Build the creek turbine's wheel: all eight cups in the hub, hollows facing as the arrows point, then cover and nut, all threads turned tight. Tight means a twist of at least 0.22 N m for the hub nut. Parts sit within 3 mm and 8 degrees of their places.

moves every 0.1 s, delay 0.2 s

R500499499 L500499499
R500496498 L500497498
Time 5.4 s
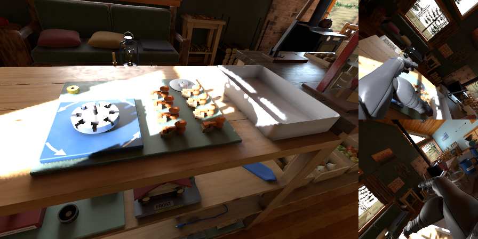C539 R553477315457509590586477544096t515488623i521606624m504606625r487607622l472604602e621512248 L444498276575509566566495425096t515512623i521394624m504394625r487393622l472396602e376553227 E475524

R501491496e501490491 L501491497e501492496
R502484495501500500500e502480485 L502483496501500500500e502486491
R502477494e502471483 L502477495e503482488
R501474496e501467484 L501474496e504479489
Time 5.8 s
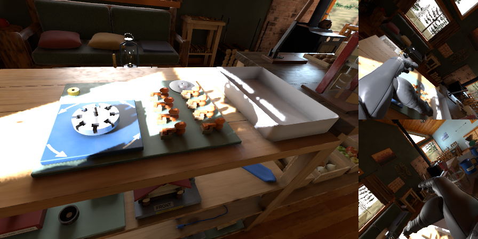C538 R552477316456509590586476544096t515488623i521606624m504606625r487607622l472604602e621512246 L443498277575509566566495425096t515512623i521394624m504394625r487393622l472396602e375553228 E475524

R500471499500500500500e499466484 L500471498e505476491
R500475500e499468486 L499475500500500500500e504479492
R499478500e500471489 L499479501e504482492
R499481500e501473492 L499482501e503484492
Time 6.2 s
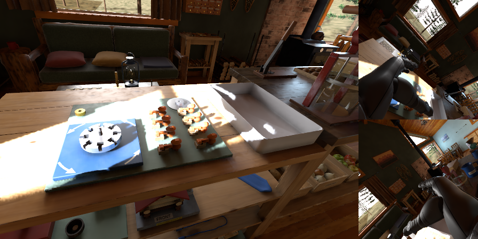C534 R549479323456508589586476545096t515488623i521606624m504606625r487607622l472604602e617510248 L440499283574509566567496426096t515512623i521394624m504394625r487393622l472396602e373556231 E475524

R499480500e500473492 L499480500e504483492
R500481500e500473493 L499481500e504483492
R500481501e500473493 L500481501e504483493
R499480501e500472493 L499481501e504483494
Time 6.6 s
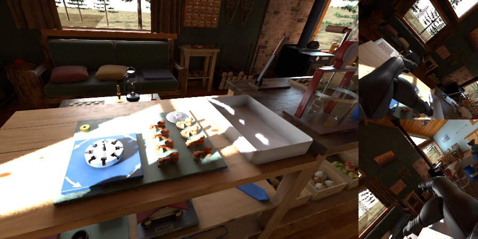C532 R546481329456508589586476545096t515488623i521606624m504606625r487607622l472604602e614510251 L437502289574509566567496426096t515512623i521394624m504394625r487393622l472396602e372560233 E475524

R499480501e499472493 L499480501e504482495
R499480502e499472494 L499479501e504482495
R499480502e499472494 L499480502e504482495
R498480502e498472495 L499480502e504482495
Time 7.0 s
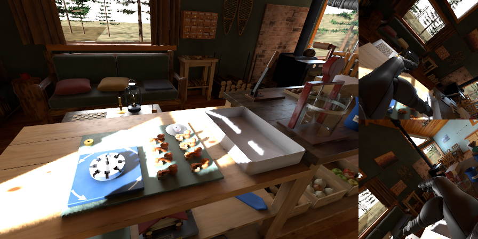C529 R543484336455508589586476545096t515488623i521606624m504606625r487607622l472604602e611510254 L434504295574509566567496426096t515512623i521394624m504394625r487393622l472396602e371565236 E475524

R498482502499500500500e498473496 L498482502499500500500e504483496
R498487503e500475497 L498488502e503488495
Re500485498 L498495502
R499498502
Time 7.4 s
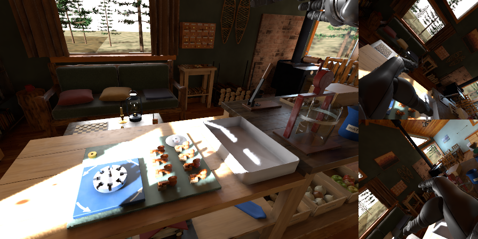C527 R541487340455509589586477545096t515488623i521606624m504606625r487607622l472604602e609507256 L432507300574510566567495426096t515512623i521394624m504394625r487393622l472396602e371567238 E475524

hold
hold
hold
hold
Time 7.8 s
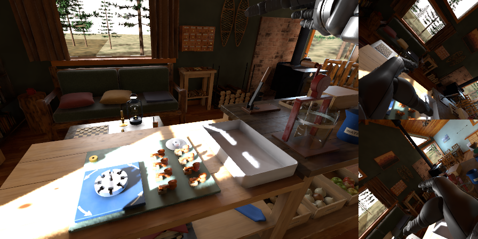C527 R540488341455509589586477545096t515488623i521606624m504606625r487607622l472604602e609507256 L431509301574510566567495426096t515512623i521394624m504394625r487393622l472396602e371569238 E475524

B501498496
B504491487
R500500501 B507482473
B510473460
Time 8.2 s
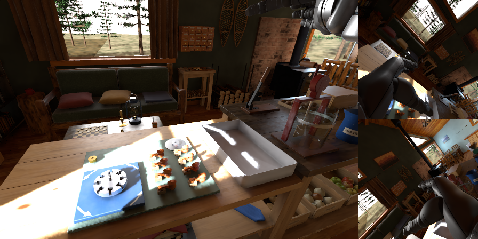C527 R540487341456509589586476545096t515488623i521606624m504606625r487607622l472604602e609507258 L431509300574509566567495426096t515512623i521394624m504394625r487393622l472396602e371569237 E475524

B512465449
B515458441
B516453433
B516451428
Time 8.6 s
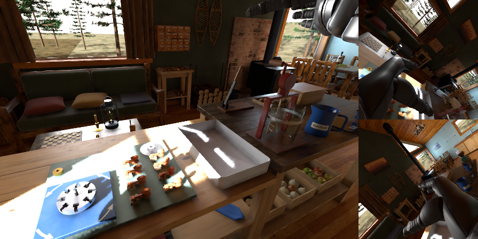C527 R541488341456509589586477545096t515488623i521606624m504606625r487607622l472604602e607508258 L432508301574509566567495426096t515512623i521394624m504394625r487393622l472396602e369568233 E475524

B516450426
B517450426
B517451429
B515455434
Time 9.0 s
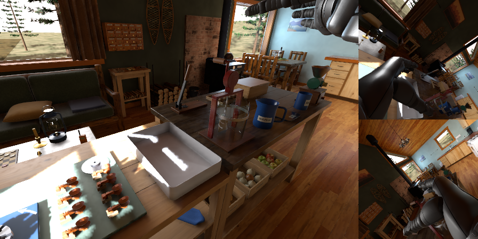C527 R540488341455509589586477545096t515488623i521606624m504606625r487607622l472604602e609507256 L431509300574510566567495426096t515512623i521394624m504394625r487393622l472396602e371568238 E475524

L500499499 B514459440
B512466450
B510474461
B506483475
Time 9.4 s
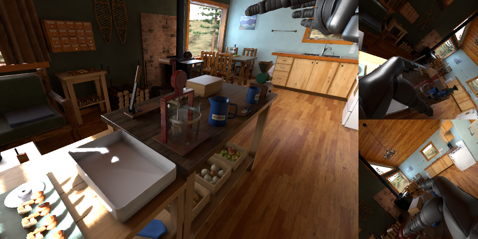C527 R540488341455509589586477546096t515488623i521606624m504606625r487607622l472604602e606507256 L432508301574510566567495426096t515512623i521394624m504394625r487393622l472396602e369568234 E475524

B503492488
hold
hold
hold
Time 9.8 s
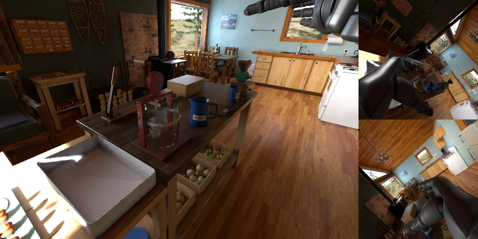C527 R539488341455509589586477546096t515488623i521606624m504606625r487607622l472604602e607506256 L431508300574510566567495426096t515512623i521394624m504394625r487393622l472396602e370569237 E475524

hold
hold
hold
hold
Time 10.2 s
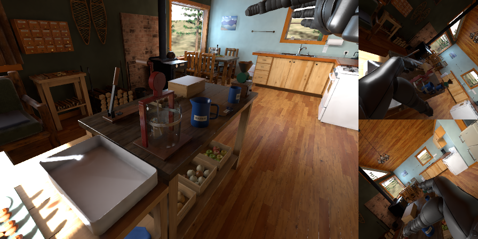C527 R540488341455509589586477545096t515488623i521606624m504606625r487607622l472604602e608507256 L432508301574510566567495426096t515512623i521394624m504394625r487393622l472396602e371568238 E475524

hold
hold
E510502
E532506
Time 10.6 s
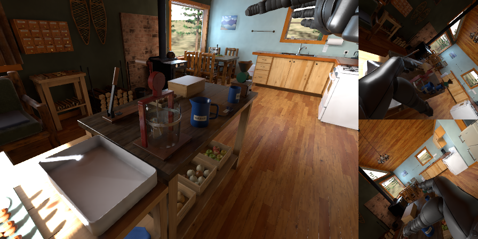C527 R540488341455509589586477545096t515488623i521606624m504606625r487607622l472604602e609507256 L432508301574509566567495426096t515512623i521394624m504394625r487393622l472396602e371568238 E475524

E563511
E594517
E622522
E641525
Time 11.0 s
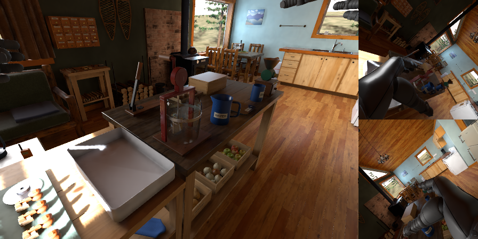C530 R571486324482509598595477519096t515488623i521606624m504606625r487607622l472604602e613506224 L455507316590510543543495410096t515512623i521394624m504394625r487393622l472396602e379567273 E491527

E650527
E648527
E635525
E612520
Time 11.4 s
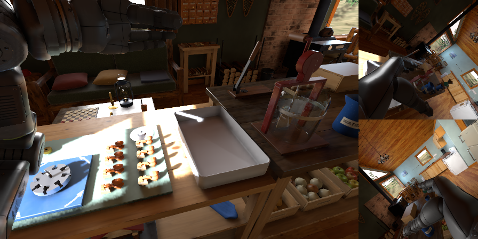C536 R612484270537509592591477466096t515488623i521606624m504606625r487607622l472604602e594503163 L510505325599510488489495401096t515512623i521394624m504394625r487393622l472396602e423565329 E524533

E581514
E547508
hold
hold
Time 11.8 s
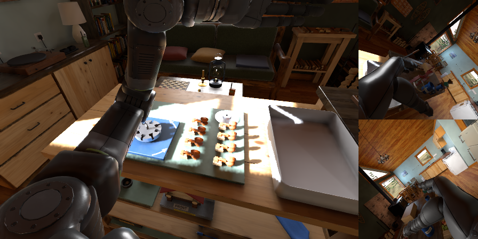C539 R620482221571509570570477432096t515488623i521606624m504606625r487607622l472604602e561502130 L548503312586510450450495413096t515512623i521394624m504394625r487393622l472396602e470563350 E547537

hold
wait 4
Lr500503501
Li501500500m501500500r500525500l501510505
Li502500500m502500500r501555484l504540505
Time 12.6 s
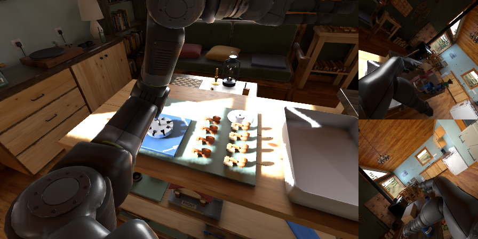C540 R620482218573509568568477430096t515488623i521606624m504606625r487607622l472604602e558502128 L550503310585510448448495415096t515512623i521394624m504394625r487393622l472396602e473563351 E549538

Lr502560458l507563484
Li502500500r502540445l506553458
Lr501514460l503526456
Lr501502483l501504471
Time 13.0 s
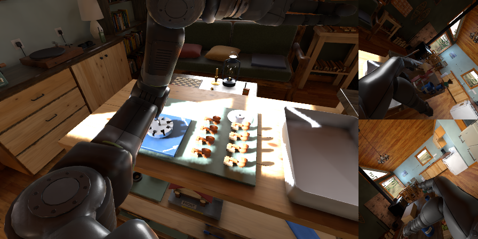C540 R620482218573509568568477430096t515488623i521606624m504606625r487607622l472604602e558502128 L550503310585510448448495415096t515512623i523395624m506394625r489454595l477448600e473563351 E549538

Lr501500496
L501502503500500501500t500497501i500506501m500503500l500500495
L502511514502499504500t500491501i500512501m500509500
L504521527504499507500t500489501i500514501m500512500
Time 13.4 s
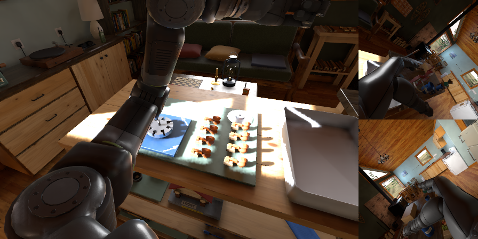C540 R620482218573509568568477430096t515488623i521606624m504606625r487607622l472604602e558502128 L550503311585510448448495415096t515512623i524396625m506394625r490460567l479461561e473563351 E549538

L505530538505498510500t500489500i500512500m500512500
L506537546506497512500t500489500i500511500m500512500
L507540547507497512500t500487500i500511500m500512500
L508541546507497512500t500486500i500511500m500512500
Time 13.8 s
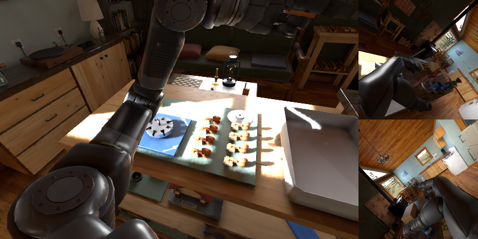C540 R620482218573509568568477430096t515488623i521606624m504606625r487607622l472604602e558502128 L552514323584523451451494413076t515500624i524411626m506407625r490460566l478461560e464569351 E549538

L508542544507497513500t500488500i500511500m500512500
L507544544507497513500t500489500i500507500m500512500
L507545543507497513500t500491500i500506500m500505500
L507546542507497513500t500498500i500504500m500505500
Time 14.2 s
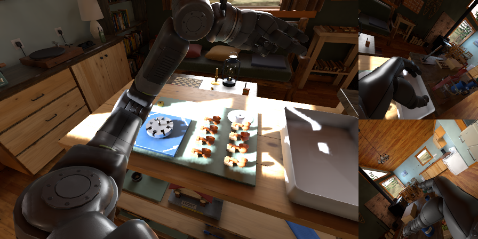C540 R620482218573509568568477430096t515488623i521606624m504606625r487607622l472604602e558502128 L555535345579545458455495411044t515483624i524426626m506424625r490460566l478461560e457574350 E549538

L507548540507497513500t500497500m501503500
L507548538506497512500i500502500m500502500
L507549536506497511500t500490499i499505499m500505499r500500498l501499498
L507551534507497511500t500499500i500501500m500501500r499500500l501500500
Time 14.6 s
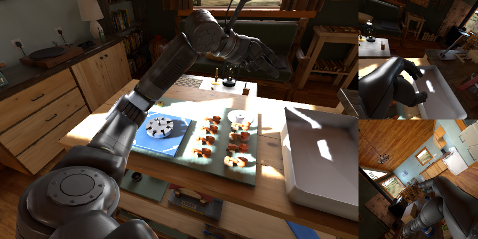C540 R620482218573509568568477430096t515488623i521606624m504606625r487607622l472604602e558502128 L557554361571561465459496409035t515479624i524429626m506429625r490460566l478461560e454578349 E549538

L506553531507497511500t499500500i500499500
L506555528506498511500t500503500r500500501l500500501
L505556525505498511500
L504552520505498509500e503509497
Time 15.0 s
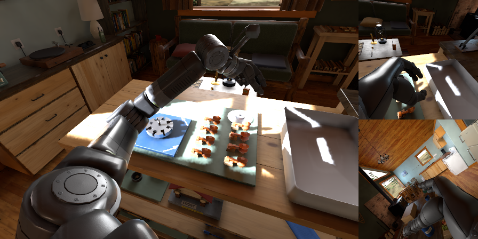C540 R620482218573509568568477430096t515488623i521606624m504606625r487607622l472604602e558502128 L560580377560576475463498407031t515476624i524430625m506430625r490460566l479461559e455582347 E549538

L502531511504498505500
L500509504
hold
hold
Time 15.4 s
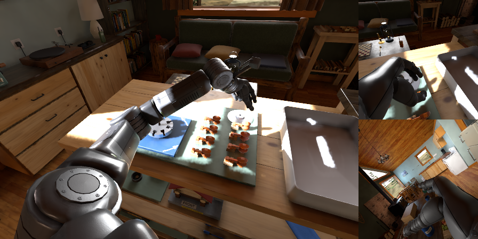C540 R620482218573509568568477430096t515488623i521606624m504606625r487607622l472604602e558502128 L560595383553582480465500406032t515477624i524430625m506430625r490460566l479461559e456585346 E549538

hold
hold
L501499500
L501498500
hold
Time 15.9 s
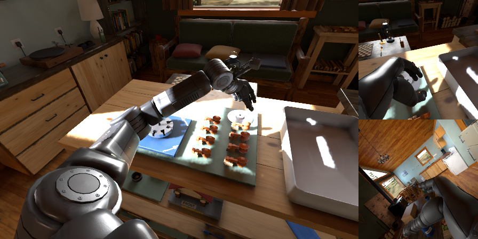C540 R620482218573509568568477430096t515488623i521606624m504606625r487607622l472604602e558502128 L561595383553582480465500406032t515477624i524430625m506430625r490460566l479461559e456585346 E549538

hold
L501504500500500501500
L501526504501500503500
L502548508502499504500
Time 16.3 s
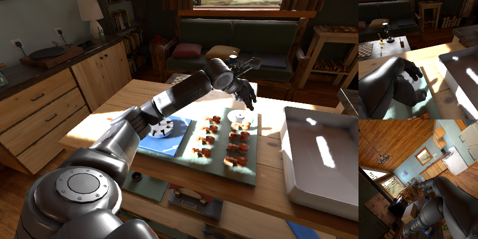C540 R620482218573509568568477430096t515488623i521606624m504606625r487607622l472604602e558502128 L561595383553582480465500406032t515477624i524430625m506430625r490460566l479461559e457585346 E549538

L501550507501499503500
L501537504
L500519501
hold
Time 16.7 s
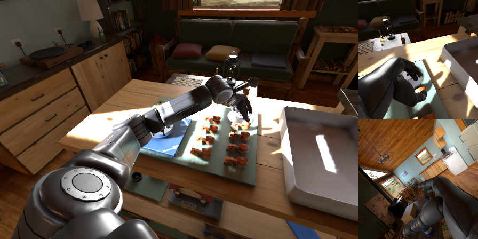C540 R620482218573509568568477430096t515488623i521606624m504606625r487607622l472604602e558502128 L561615385550585481466499406032t515477624i524430625m506430625r490460566l479461559e456591343 E549538

L500499500
hold
L500499500t500498500i500503500m500503500
L500499497500501500500t500496500i500505500m500505500
L499500495500502500500i500505500m500505500
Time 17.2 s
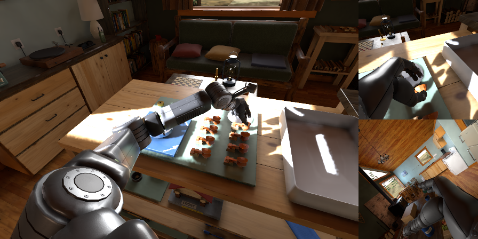C540 R620482218573509568568477430096t515488623i521606624m504606625r487607622l472604602e558502128 L561615385550585482466500406031t515476624i524430625m506430625r490460566l479461559e456592343 E549538

L499505496t500496500i500506500m500505500
L500511499t500497500i500506500m500505500
L500513500t500497501i500506500m500505500
L500510500t500497501i500506500m500505500
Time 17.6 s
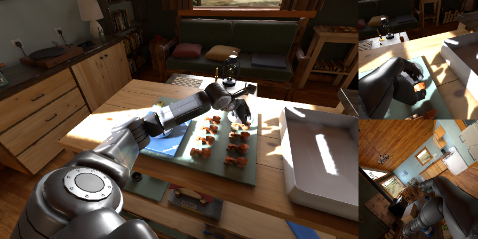C540 R620482218573509568568477430096t515488623i521606624m504606625r487607622l472604602e558502128 L561617384549585481464500407021t515472624i524436626m506436625r490460566l479461559e455592343 E549538

L500505500t500496500i500506500m500505500
Lt500494500i500506500m500505500
L501500500t500494500i500506500m500506500
Lt500495499i499503499m500502499
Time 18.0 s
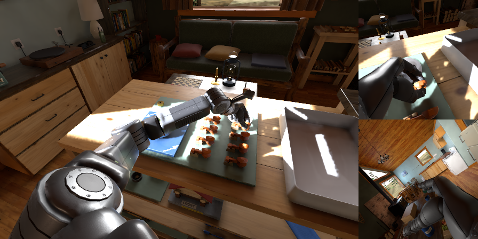C540 R620482218573509568568477430096t515488623i521606624m504606625r487607622l472604602e558502128 L561620384549585481464500407011t515469625i524444626m506442626r490460566l479461559e455593342 E549538

Lt501488496i498505497m500505497r500500498l500500498
Lt502481493i498508496m499507495r500500497
Lt502480492i498509496m499508495l501500497
L500498500t502480493i498511496m499510496r500500497
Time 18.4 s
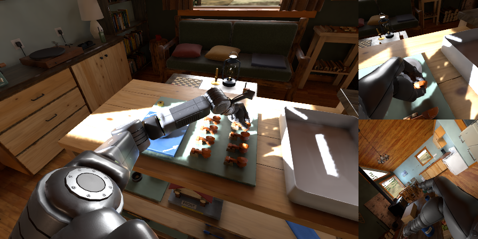C540 R620482218573509568568477430096t515488623i521606624m504606625r487607622l472604602e558502128 L561620384549585481464500407009t515468625i523444626m507443626r490460565l479461559e455594342 E549538

L500489500r500500497l501499497
L498477500
L490467499r500500497l500500498
L479461498500500499500r500500497l500500498e480481507
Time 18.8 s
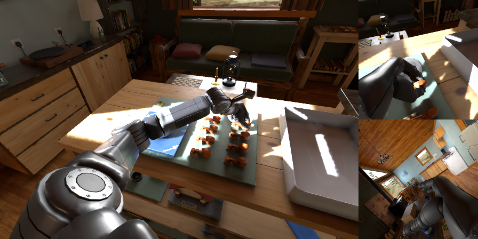C540 R620482218573509568568477430096t515488623i521606624m504606625r487607622l472604602e558502128 L561618384549585481464500407008t515467624i524445626m506443626r490460562l479460555e455592343 E549538

L465465497499500498500
L454474496r500499497l500499498
L447484496499500498500
L445490495
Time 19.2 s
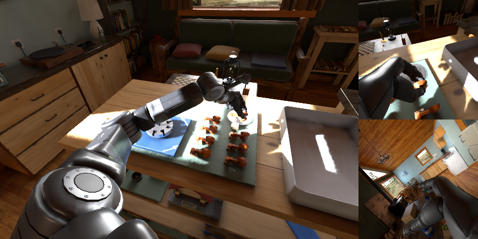C540 R620482218573509568568477430096t515488623i521606624m504606625r487607622l472604602e558502128 L550603383551584481465500406008t515467624i524445626m506443626r491460559l479460553e441584344 E549538

L445495495499501499500r499499499l500499499
L445498495499501498500
L447500494
L449502494499501499500r500499499e468406475
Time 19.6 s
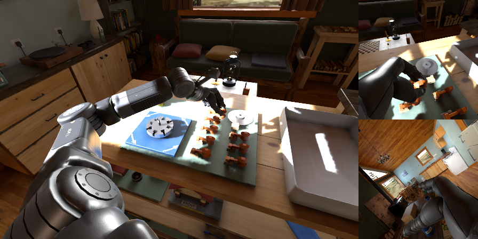C540 R620482218573509568568477430096t515488623i521606624m504606625r487607622l472604602e558502128 L526600381553582480464500407008t515467624i524445626m506444626r490459557l478459552e416566337 E549538

L449505495499501499500e481423473
L448507497499499498500e484450472
L456513498
L465518498
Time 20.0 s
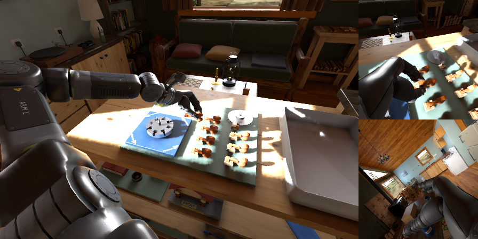C540 R620482218573509568568477430096t515488623i521606624m504606625r487607622l472604602e558502128 L501602378555581479464500407008t515467624i524445626m506444626r490458556l478458551e405534327 E549538

L479521499500500499500
L491520499
L499513499
L501505499
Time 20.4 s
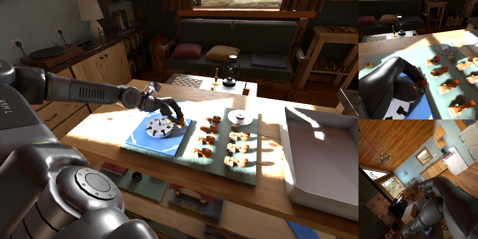C540 R620482218573509568568477430096t515488623i521606624m504606625r487607622l472604602e559502128 L491609378557580479465501406008t515467624i524445626m506444626r490458556l478458551e401536322 E549538

hold
hold
L500500502500497501500
L501500502501496501500
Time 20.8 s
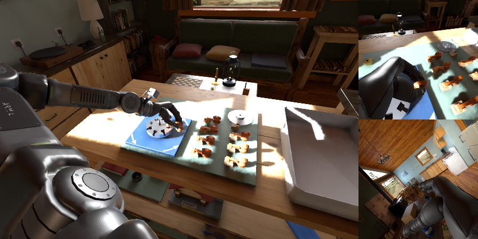C540 R620482218573509568568477430096t515488623i521606624m504606625r487607622l472604602e558502128 L490612377557580479465500406008t515467624i524445626m506444626r490458556l478458551e401537323 E549538

L501500500501496500500
L501499500501495500500
L504500500501496501500
L506503499500498501500
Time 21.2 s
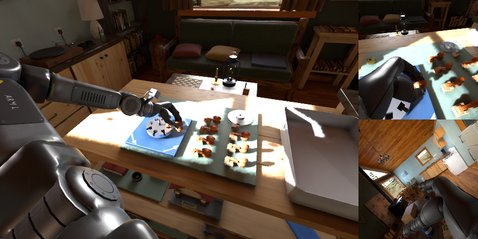C540 R620482218573509568568477430096t515488623i521606624m504606625r487607622l472604602e559502128 L490612378558580484471502404008t515467624i524445626m506444626r490458556l478458551e407526325 E549538

L503504499
L500504500501500501500
L500506500501500502500
L501507500501500502500
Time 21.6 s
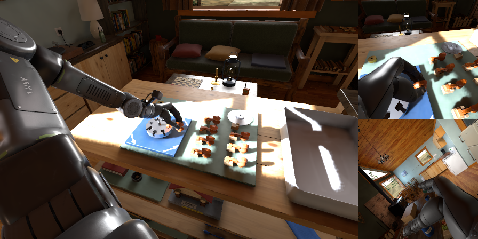C540 R620482218573509568568477430096t515488623i521606624m504606625r487607622l472604602e558502128 L490613378557581485473502404008t515467624i524445626m506444626r490458556l478458551e414520328 E549538

L502507500501500502500
L502505500501500503500
L502503500
L501502500
